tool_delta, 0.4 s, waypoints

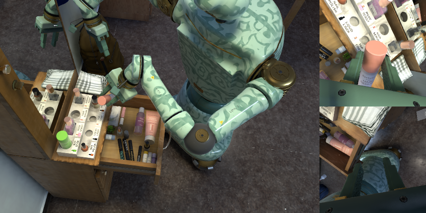R -166 877 789, 26 91 -31, -54 41 73, 36. L -128 853 540, -59 81 -8, -58 -35 73, 33. Base. Camera 1133, 7 85 52, 100 -8 0

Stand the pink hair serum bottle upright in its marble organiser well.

R500500500 L545531485487527532495 B500500500
